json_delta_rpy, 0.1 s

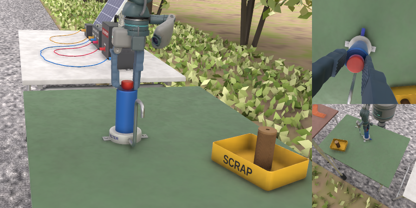R 563 130 954, -1 0 -100, 100 9 -1, 37. Camera 478 -971 1250, 13 94 -30, 99 -12 6

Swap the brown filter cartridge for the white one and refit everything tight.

{"arm": {"grip": 0.58}}
